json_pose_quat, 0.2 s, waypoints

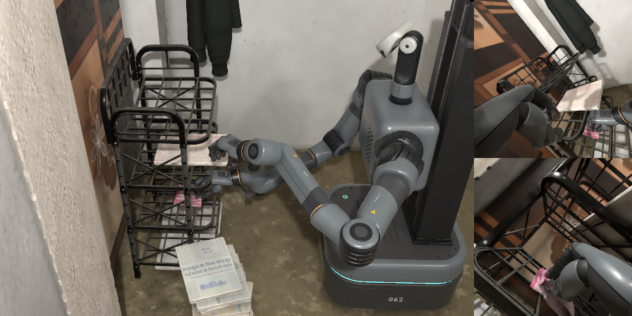R 679 -91 273, 67 6 -74, 74 8 67, 0, tips 16 35 124, 24 50 125, 6 50 125, -13 48 121. L 565 77 559, 31 -30 -90, -63 65 -43, 24, tips 17 -27 123, 25 -67 125, 6 -67 125, -14 -67 121. Camera 468 1401 1544, 4 -80 -59, -100 -4 -1
{"right": {"position": [0.679, -0.091, 0.273], "rotation": [0.246, 0.625, 0.693, 0.263], "gripper": 0.000, "thumb": [0.016, 0.035, 0.124], "index": [0.024, 0.050, 0.125], "middle": [0.006, 0.050, 0.125], "ring": [-0.013, 0.048, 0.121]}, "left": {"position": [0.565, 0.077, 0.559], "rotation": [0.087, -0.366, 0.904, -0.203], "gripper": 0.024, "thumb": [0.017, -0.027, 0.123], "index": [0.025, -0.067, 0.125], "middle": [0.006, -0.067, 0.125], "ring": [-0.014, -0.067, 0.121]}}

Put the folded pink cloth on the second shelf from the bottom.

{"right": {"position": [0.676, -0.089, 0.279], "rotation": [0.239, 0.609, 0.707, 0.268], "thumb": [0.023, 0.074, 0.104], "index": [0.022, 0.027, 0.113], "middle": [0.006, 0.036, 0.118]}, "left": {"middle": [0.006, -0.068, 0.124]}}
